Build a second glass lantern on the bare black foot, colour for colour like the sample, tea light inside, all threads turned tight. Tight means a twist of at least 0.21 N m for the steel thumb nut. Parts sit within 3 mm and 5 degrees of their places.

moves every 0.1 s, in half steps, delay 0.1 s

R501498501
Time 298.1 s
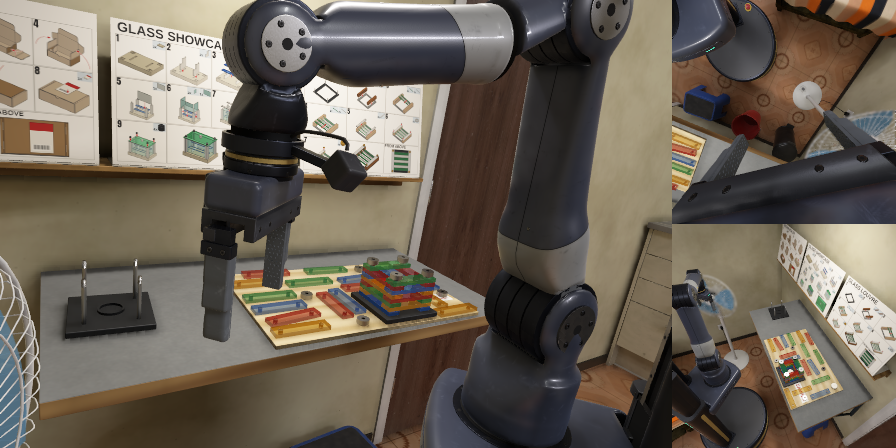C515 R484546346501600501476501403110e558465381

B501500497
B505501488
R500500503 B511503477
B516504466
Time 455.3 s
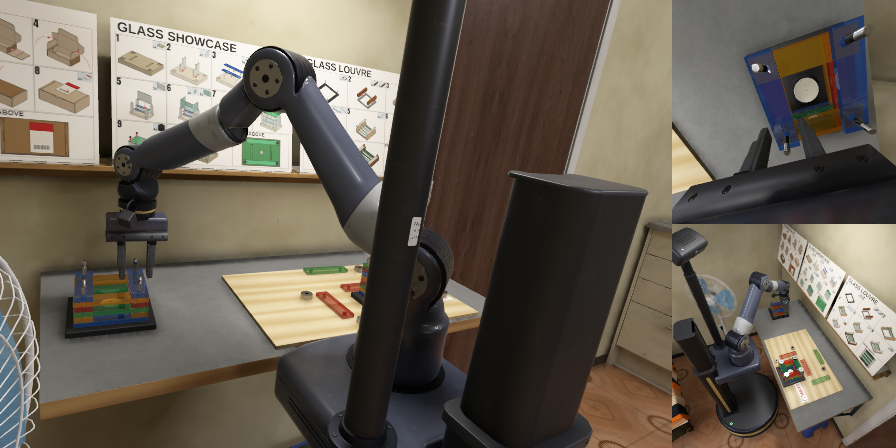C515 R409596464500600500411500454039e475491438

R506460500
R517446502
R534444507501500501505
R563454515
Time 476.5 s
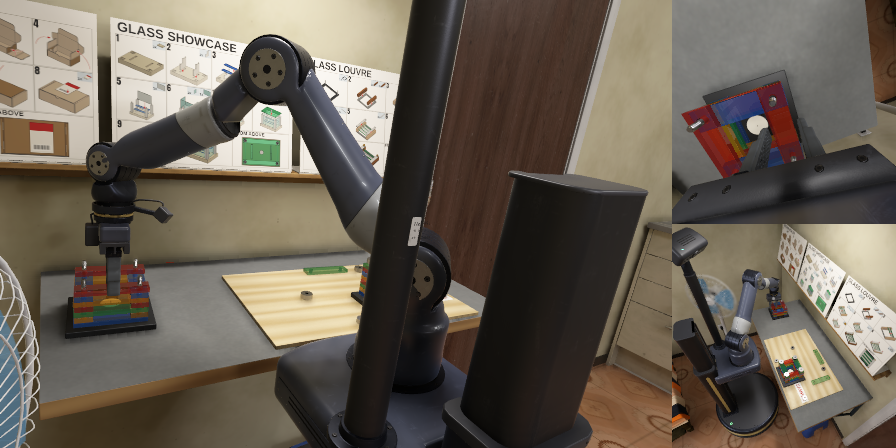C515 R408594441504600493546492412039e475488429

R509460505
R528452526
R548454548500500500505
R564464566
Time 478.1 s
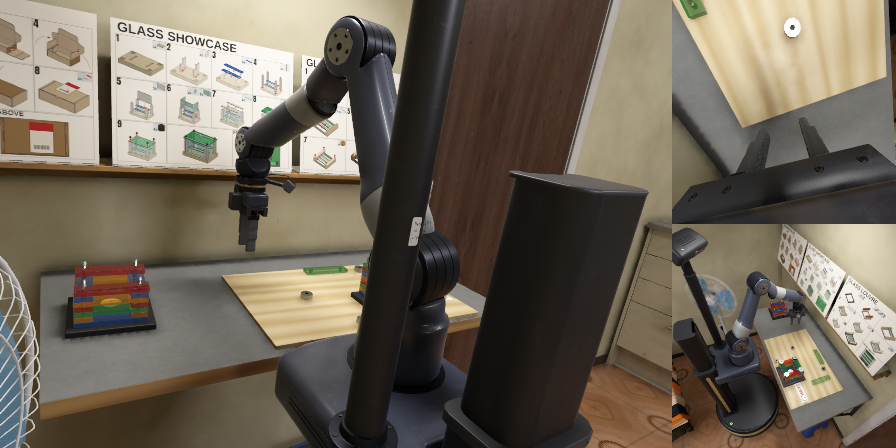C515 R463584498502600494546494412044e507475449

R573518577
R575518578504500501500
R573520577506500500500
R575524575
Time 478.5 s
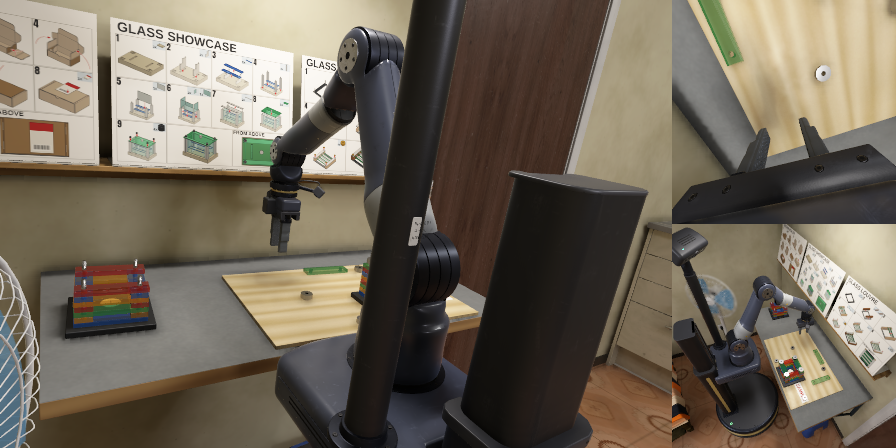C515 R479588514501600497546497412044e512477458

R573526574503500500500
R572528575504500501500
R570532574504500501500
R569536570504500501500
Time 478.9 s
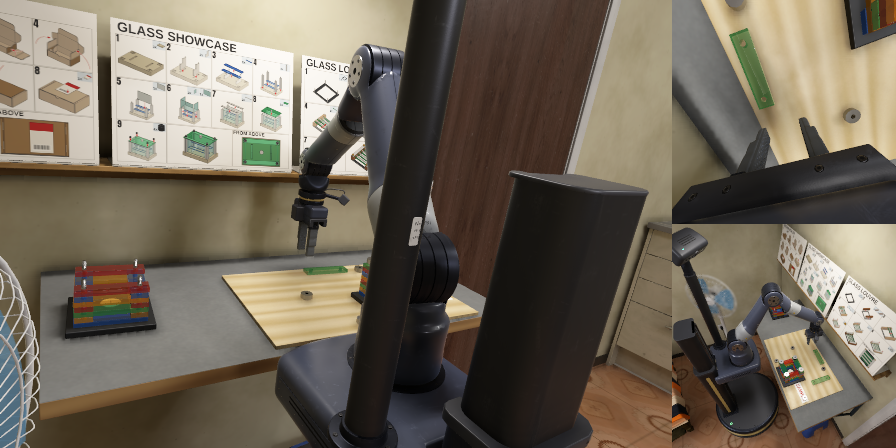C515 R495595531500600499547499412044e517483469

R564538566
R550532549
R534524534
R518510516
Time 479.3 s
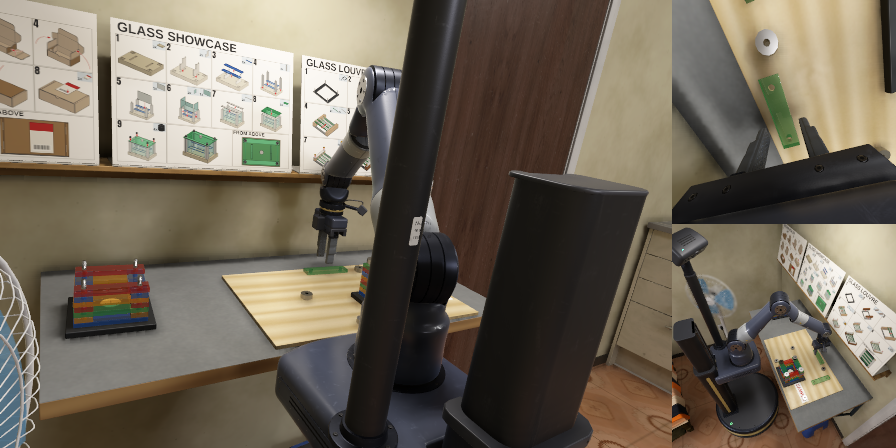C515 R506602542500600499546500411044e521490478

hold
hold
hold
hold
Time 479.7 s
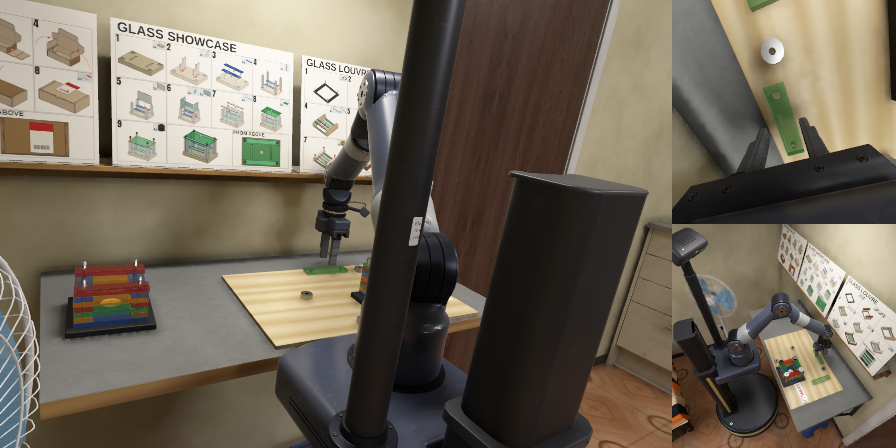C515 R507602543500600500546500411044e522490479

hold
R500500497
R498500496
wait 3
R501510496
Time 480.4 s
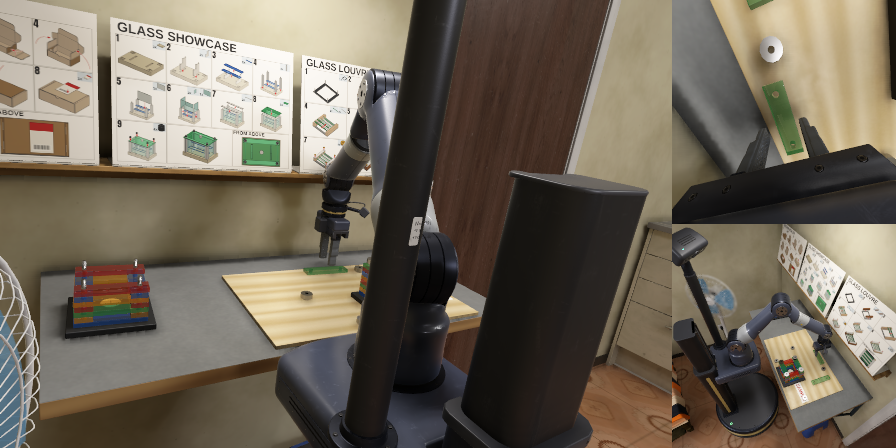C515 R507603543500600500546500411044e521490478

R501522496
R501528496
R501526496
R501518499
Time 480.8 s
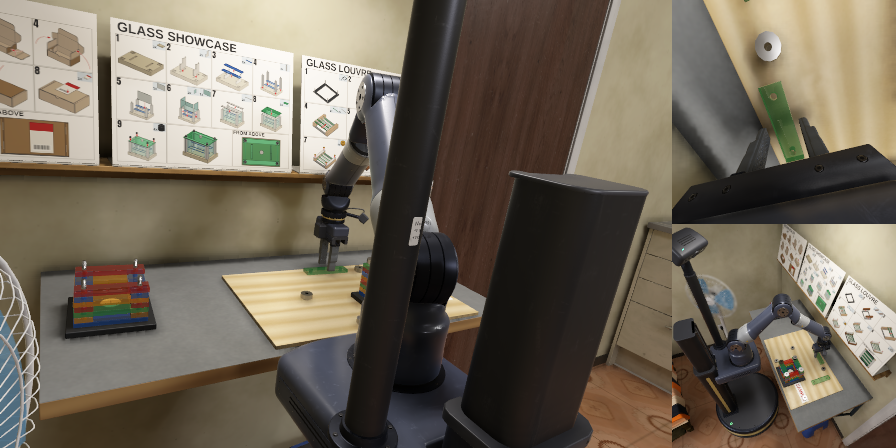C515 R507608542500600500546500411044e521492480

R501508499
R501502499
hold
R501500499500498500475
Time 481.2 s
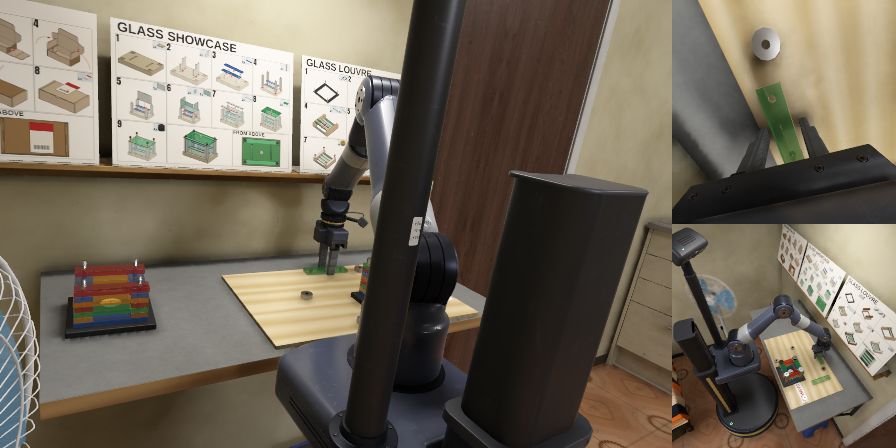C515 R507609542500600500546500411044e521493481

hold
hold
hold
hold
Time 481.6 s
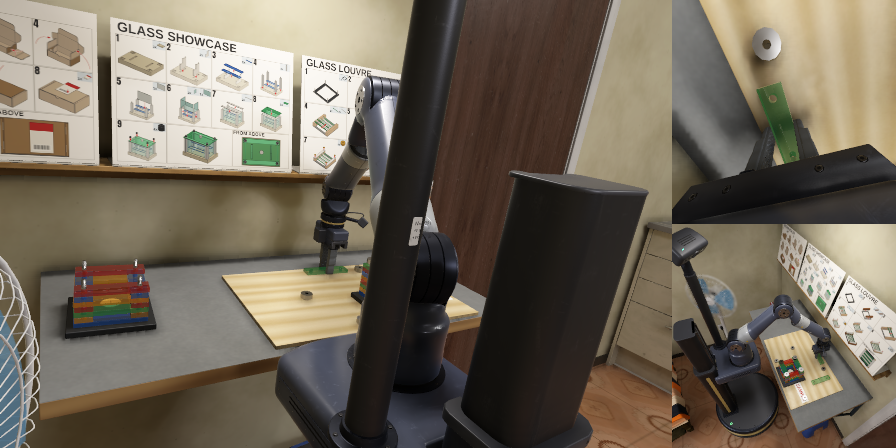C515 R507610542500600500547500412029e521493481

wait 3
R501480499
R497462494500502500500
R481454482501506501500
R462458464500510500500
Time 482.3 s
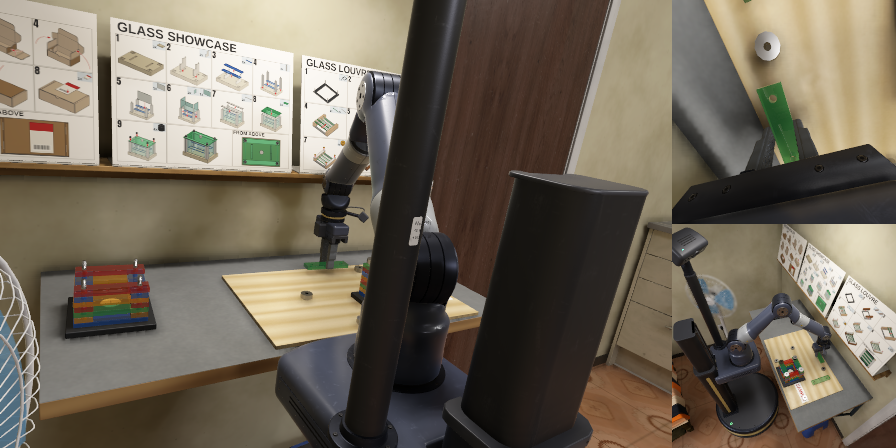C515 R505604540500600500545500411029e521489478

R443460450500518500500
R429462439500526500500
R423466433500532500500
R424470432499532501500
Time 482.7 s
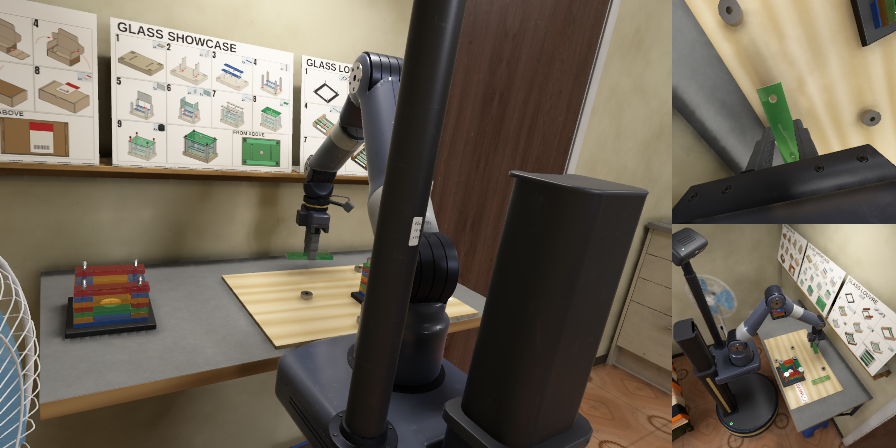C515 R492596530500600501531500405029e516484470

R423472430499532501500
R423472430499532501500
R423474430499534501500
R424476432499534501500
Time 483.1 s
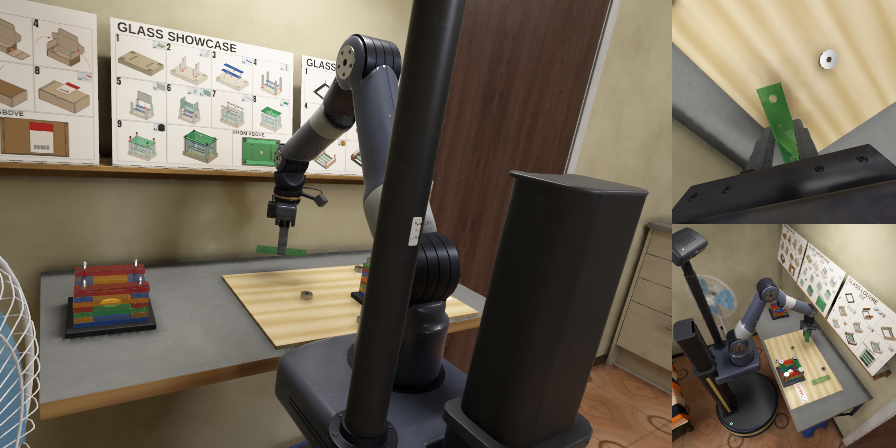C515 R473590513500600500503500400029e509478457

R421476432499532501500
R420478431499532501500
R423480430499534501500
R424480432499534501500
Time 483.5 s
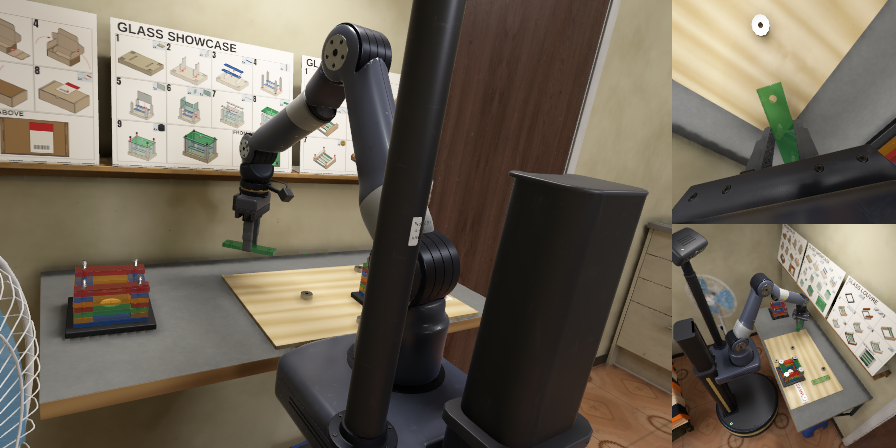C515 R457586500500600500481500402029e504477451

R421482432499532501500
R420484431499532501500
R423486430499534501500
R423486430499534501500
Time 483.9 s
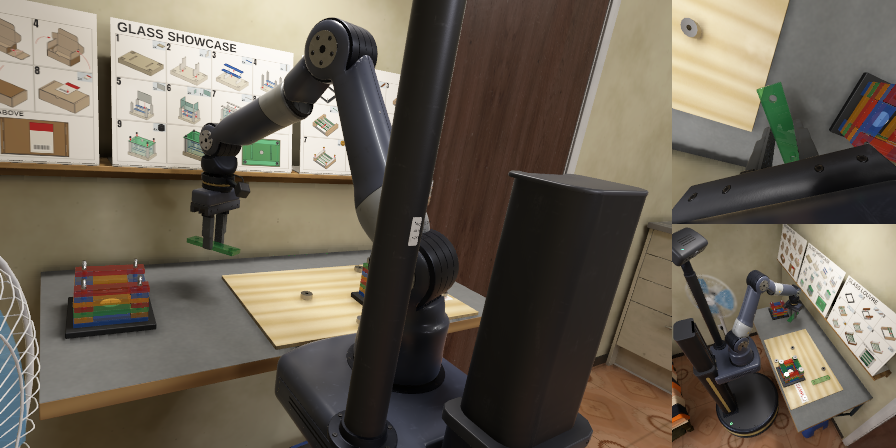C515 R437582483500600500454500411029e496477443

R423488430499534501500
R421490432500534500500
R421494432500534500500
R423496430500532503500
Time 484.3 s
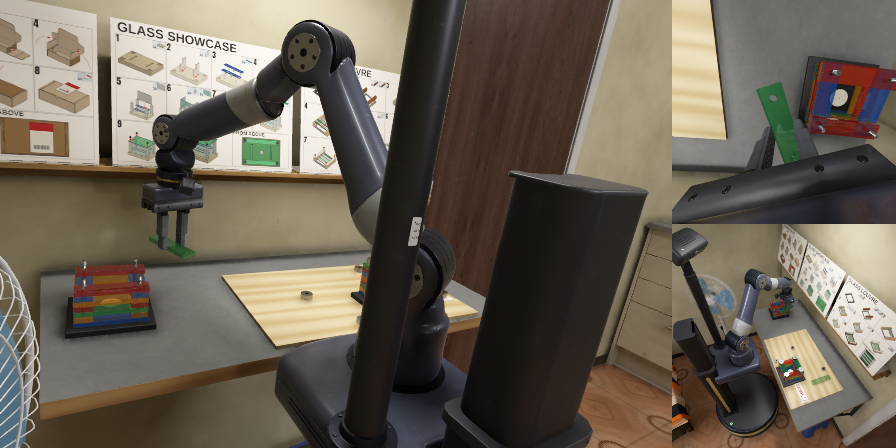C515 R419580468501600500433501426029e487481437

R423500430500534503500
R423504430499534501500
R426510433499532501500
R430514437499530501500
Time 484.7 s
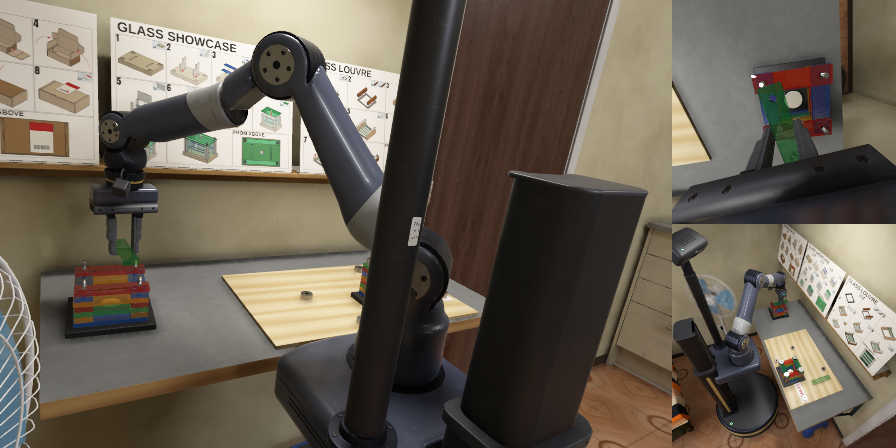C515 R401582453501600500416501445029e476488432

R446514452499520501500
R465512467499510501500
R484504485
R496500496
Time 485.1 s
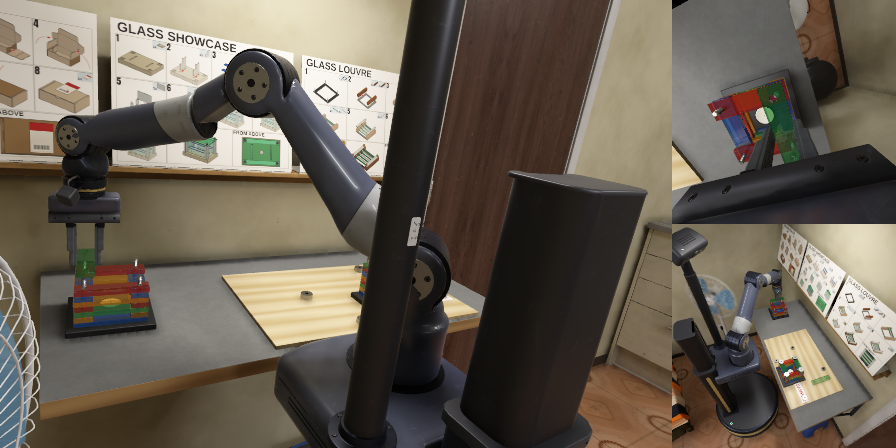C515 R392585446500600500411500454029e470494429

hold
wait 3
R504496501
hold
R504498501
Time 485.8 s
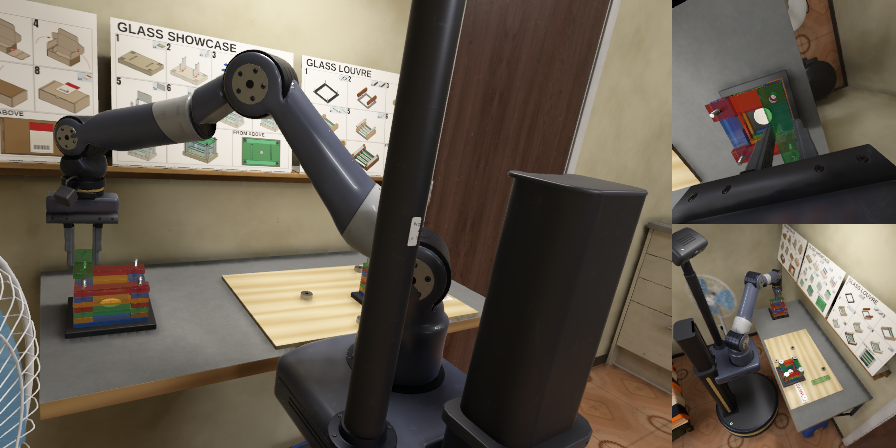C515 R393584446500600500411500454029e470494429

hold
hold
hold
R503502500
R503506500
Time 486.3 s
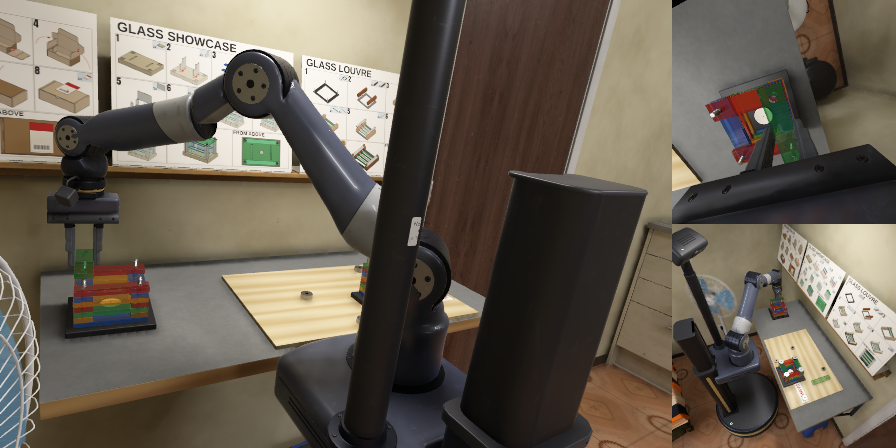C515 R393585446500600500411500454029e470494429

R501510499
R501510499
R503516500
R503522500
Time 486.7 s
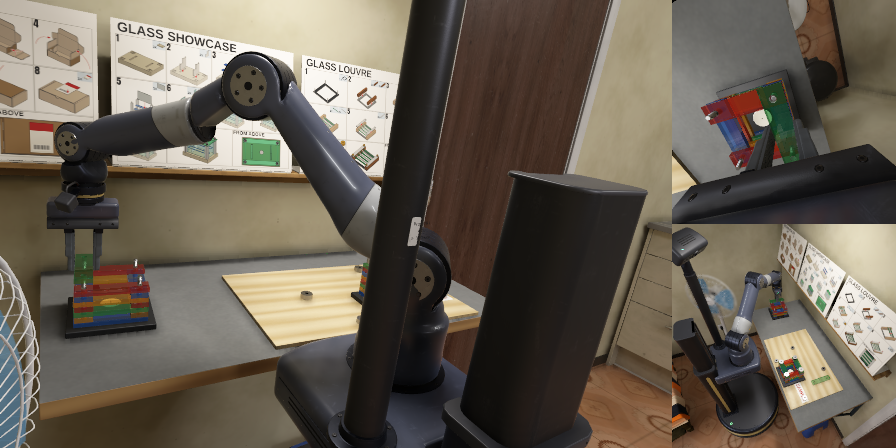C515 R393587446500600500411500454029e469494429

R501518501
R501512501500500500510
R503504500
hold
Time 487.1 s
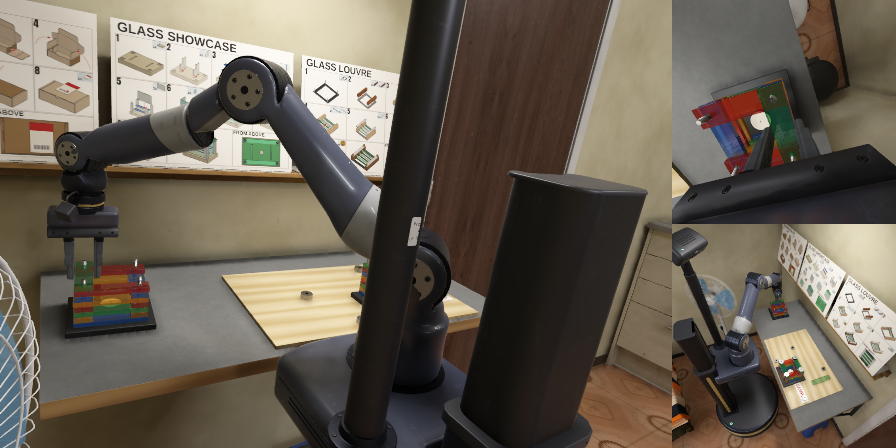C515 R393591446500600500411500454039e468496430

hold
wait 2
R504482501
R511468505
R533466520
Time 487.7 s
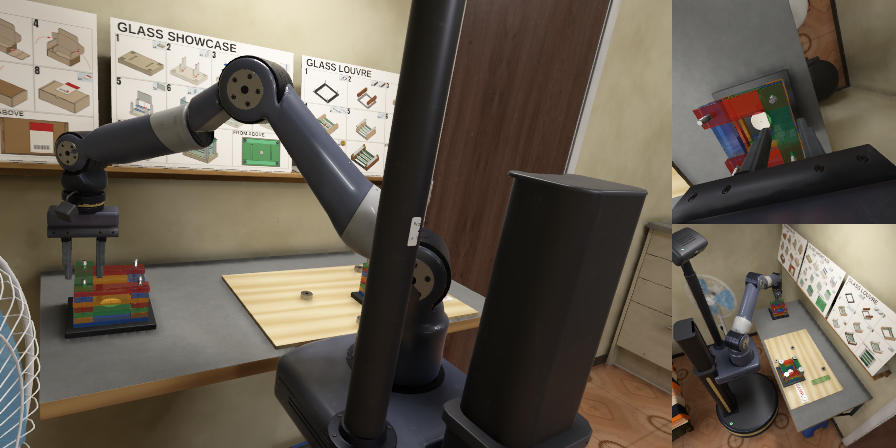C515 R393589446500600500411500454039e469494430

R559474536
R577480550
R585488555500498500505
R591494558
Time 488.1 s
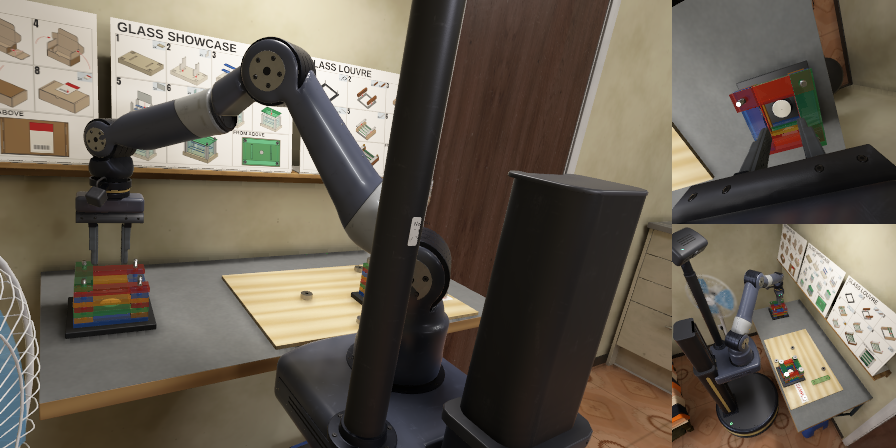C515 R406584455500600500412500453039e480485433

R591496558
R590498556
R591500558501500499500
R591502558
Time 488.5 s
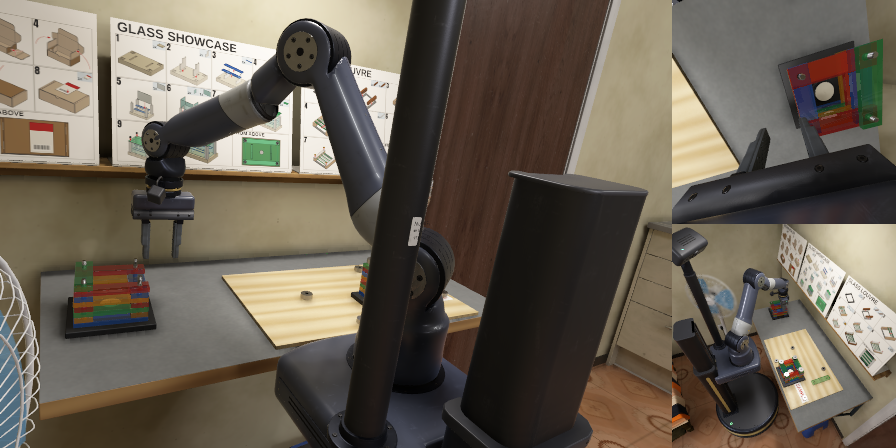C515 R426584467500600499412499453044e492478437

R591504558
R591504558
R591504558
R593506559
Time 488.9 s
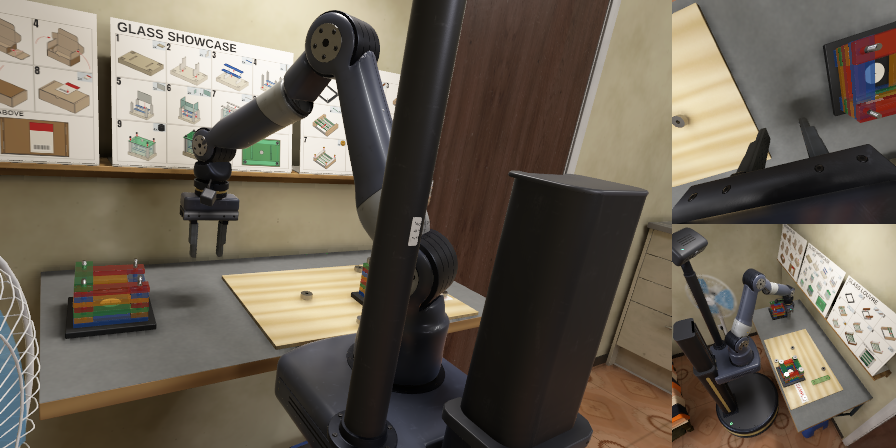C515 R446585480500600500412500453044e502474441

R593506559501498499500
R591506558
R590508556
R591510558
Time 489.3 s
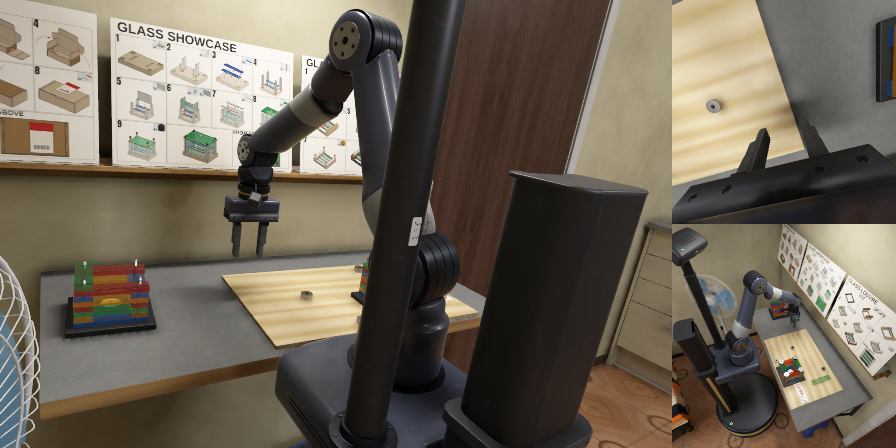C515 R465586492500600500412500452044e510472446

R591510558
R588508558
R590510556
R590512556
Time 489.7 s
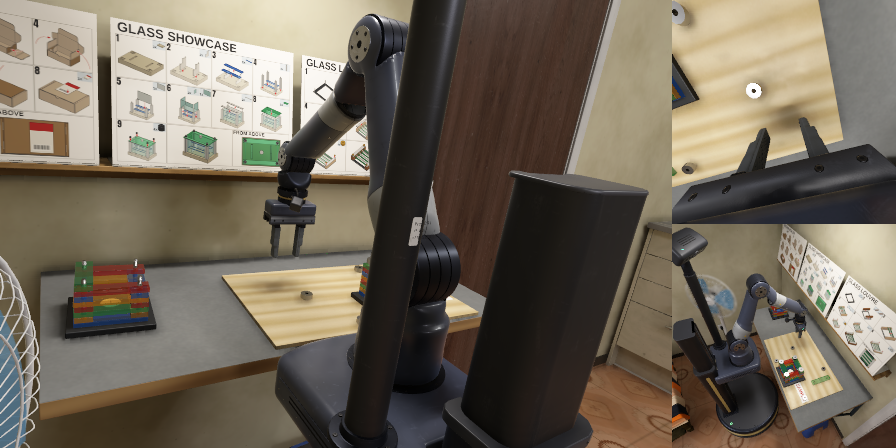C515 R485589505500600499412499452044e517472452

R591512558
R588512558501498499500
R587514557
R590514556
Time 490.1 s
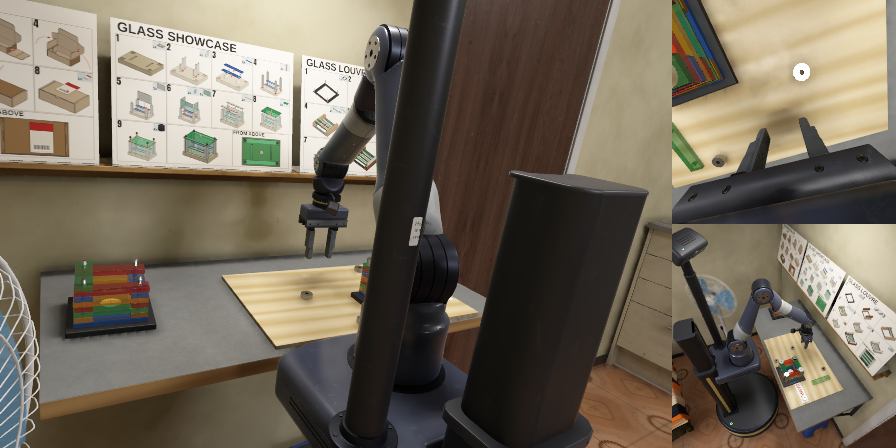C515 R505592517500600500413499451044e524475460

R590514556
R587516557
R587518557
R588518558
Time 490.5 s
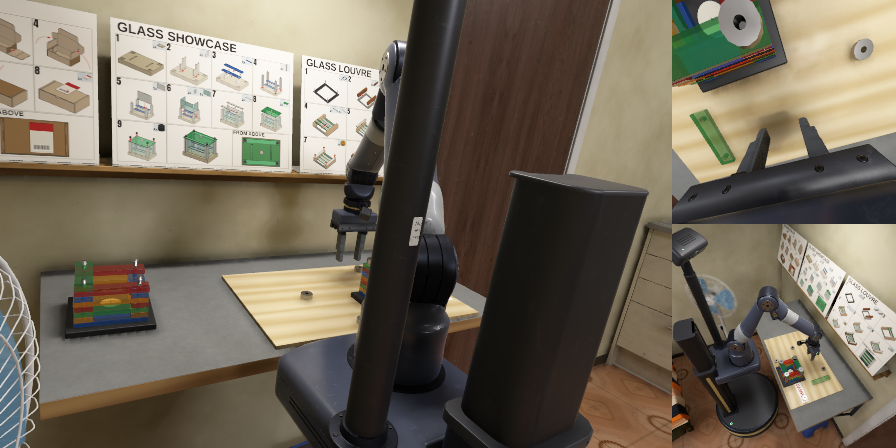C515 R522595528499600500413499451044e530479466

R587518554
R584520551
R579522550
R564518540
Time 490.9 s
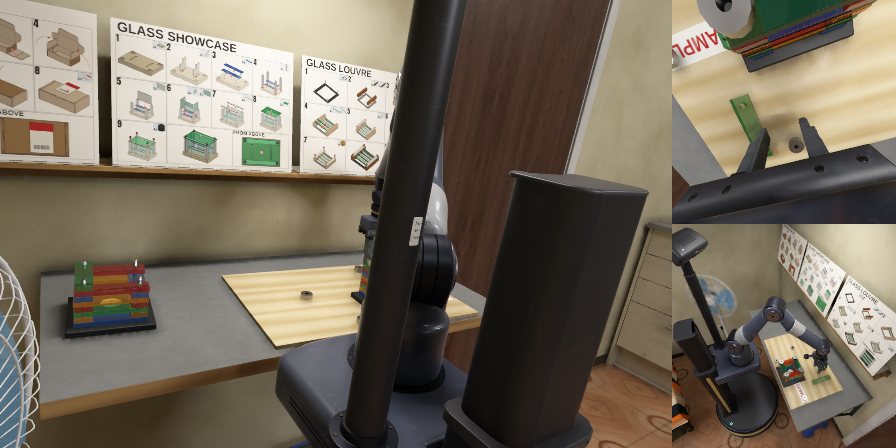C515 R541599540499600500413499451044e539486476

R543514527
R519506512501498499500
R506500503
hold
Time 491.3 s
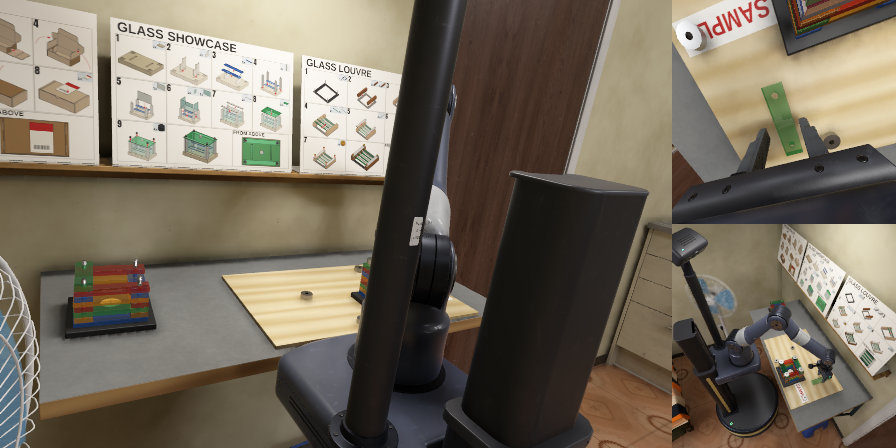C515 R551603547500600500413500450044e544491481

hold
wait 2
R496500496
hold
hold
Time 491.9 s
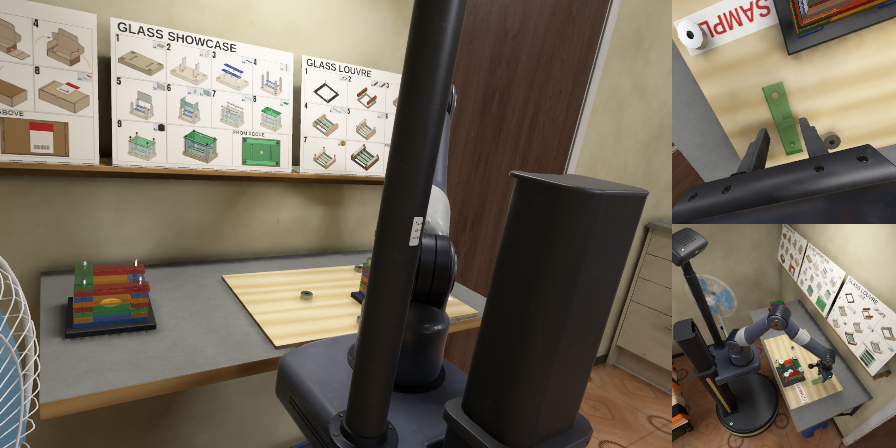C515 R551603547500600500413500450044e543491481

hold
R501512501
R500524503
R501528501
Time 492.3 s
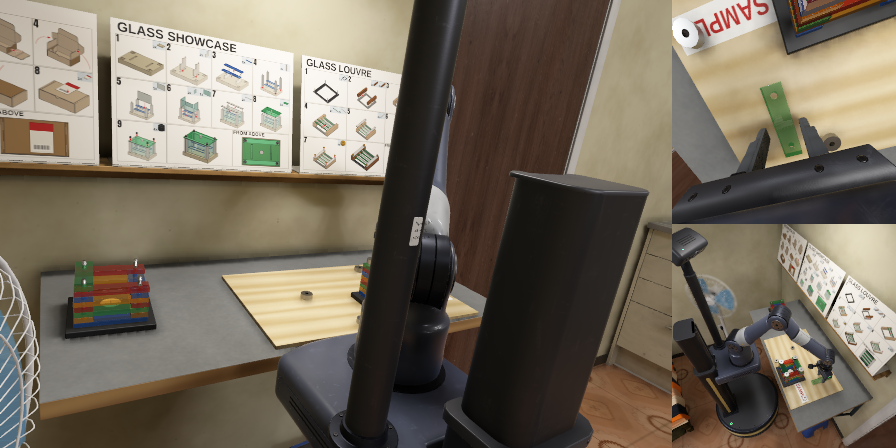C515 R551605547500600500413500450044e544492482

R500524500
R501518499
R499510499
hold
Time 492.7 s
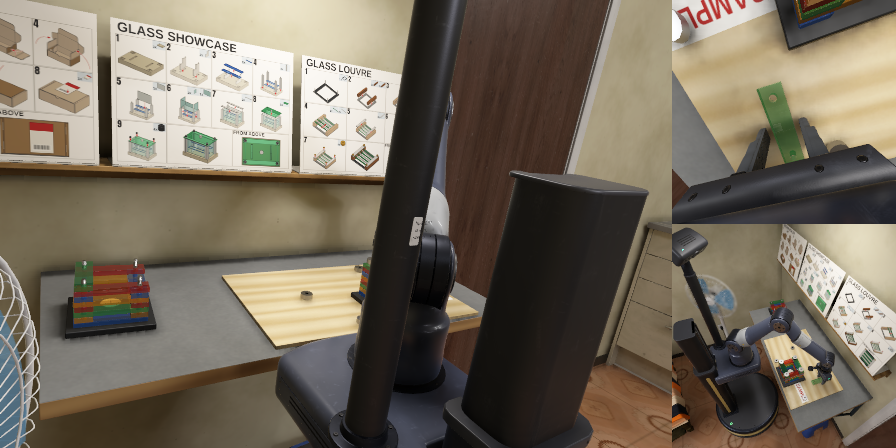C515 R551610547500600500413500450044e544494484

hold
R501498499500500500475
hold
hold
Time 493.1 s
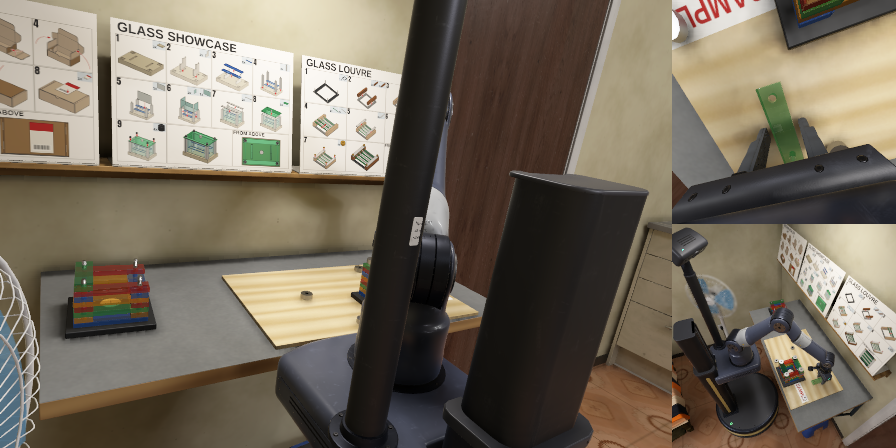C515 R551610547500600500413500450033e544495484

hold
hold
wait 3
R500480497
R496462496
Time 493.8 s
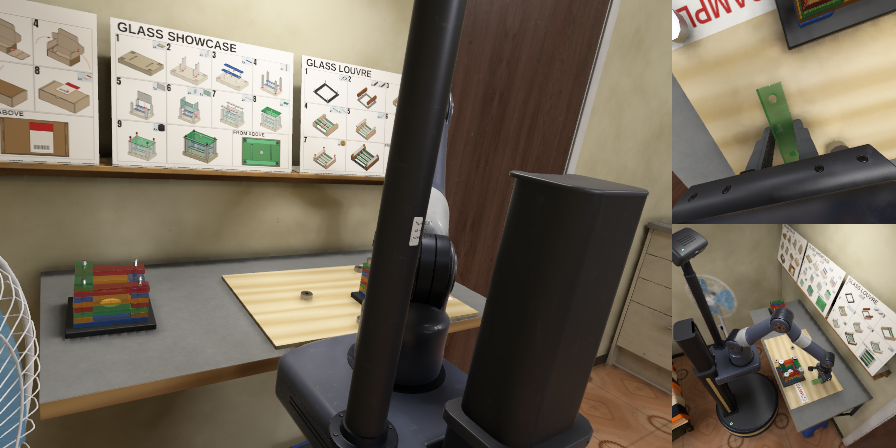C515 R551608547500600500413500450029e544494483

R480454484
R459458470
R435464455
R420470445
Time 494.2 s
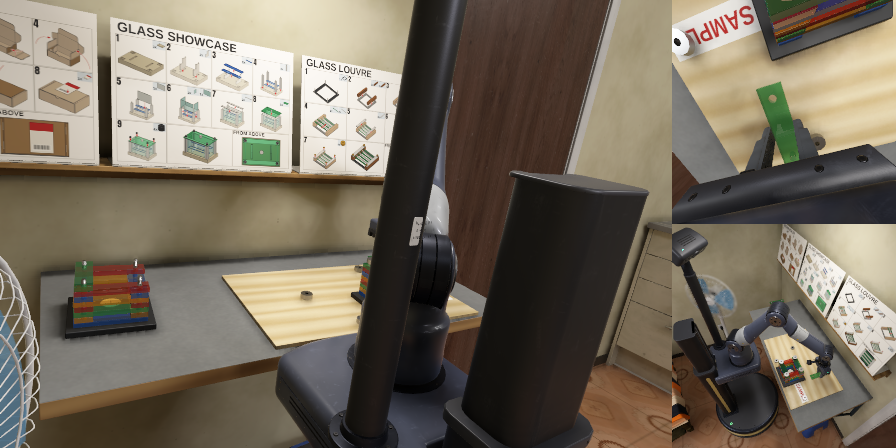C515 R542600542500600500413500450029e539486476

R412472439
R412476439
R412480439
R410480438
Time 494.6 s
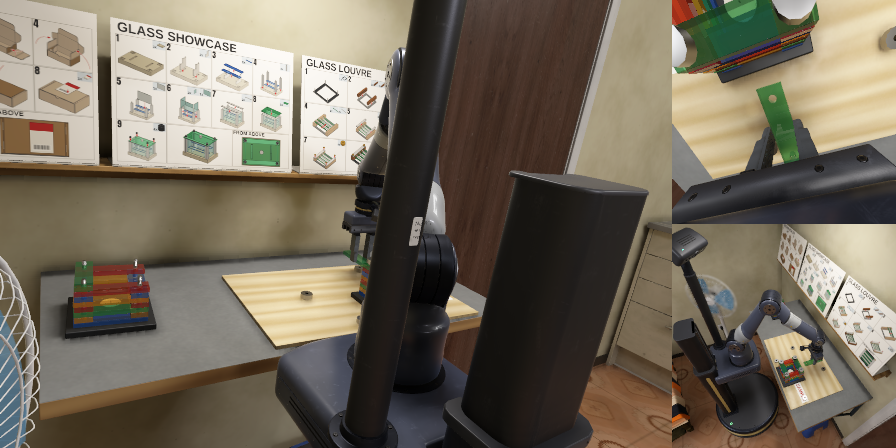C515 R523594529501600500413501450029e530479466

R410480438500502503500
R412482439
R412484439
R412484439
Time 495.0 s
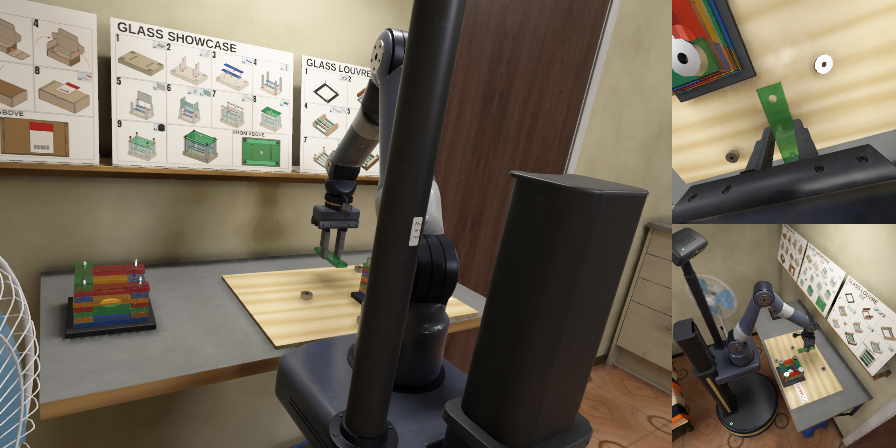C515 R503591515500600501413500451029e522474456

R412486439
R410486441499502501500
R412486439
R412486439
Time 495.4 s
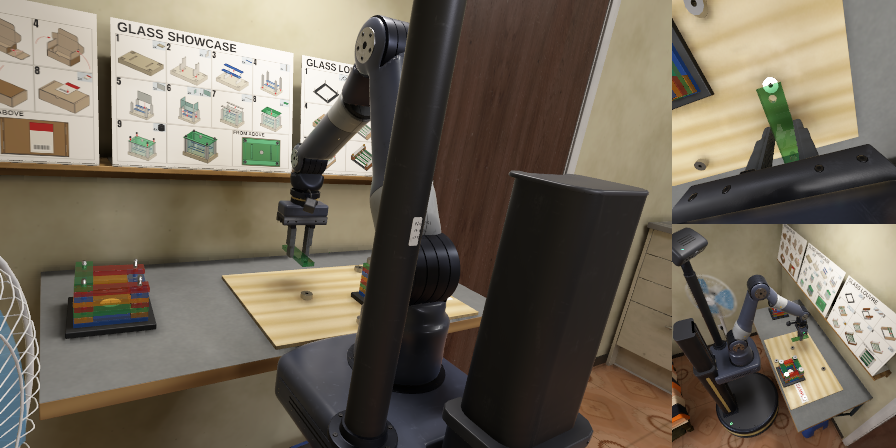C515 R485588504500600500412500452029e517472451

R412488439
R410488441
R410488441
R410488441
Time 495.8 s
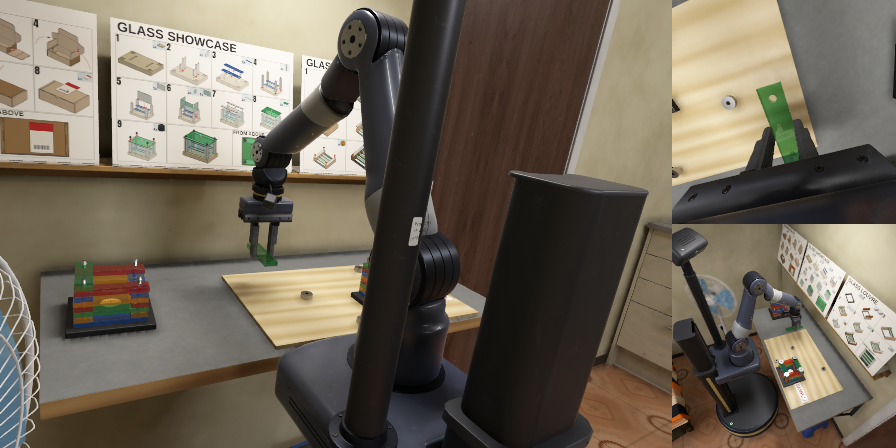C515 R465586491500600500412501452029e510471444

R409490439499502501500
R410490438
R412492439
R413492441
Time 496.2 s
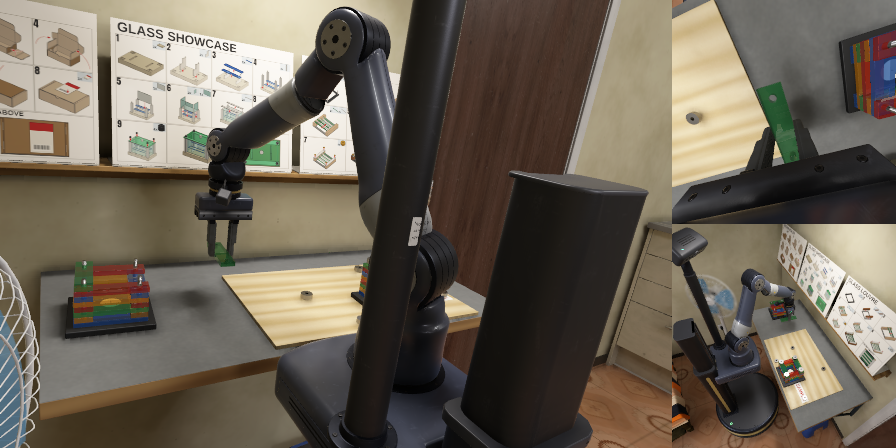C515 R443583476500600500412501453029e500474439

R410494441
R412494439
R413496441
R419500443499502501500
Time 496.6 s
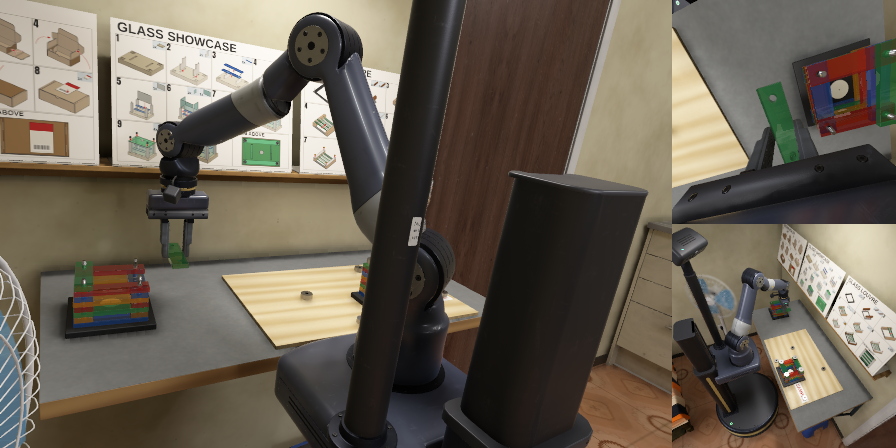C515 R423583463500600500412501453029e489479435

R438506458
R459510473
R483506486
hold
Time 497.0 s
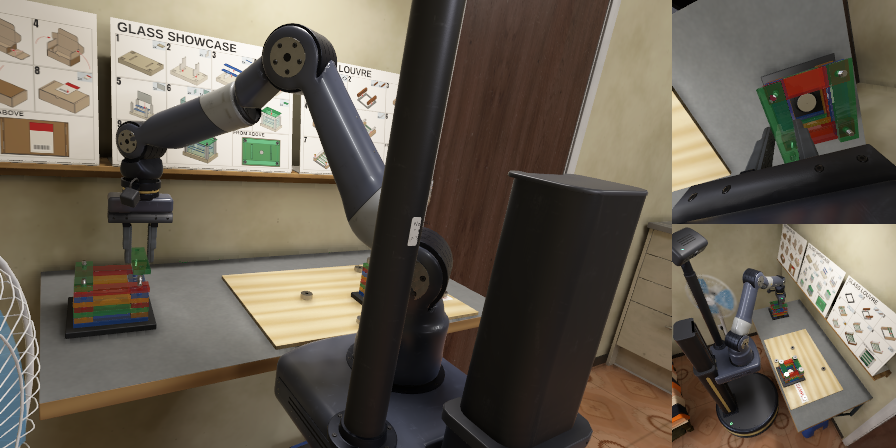C515 R413585456500600500411500454029e482483433

hold
hold
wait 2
R504498501
R506498503
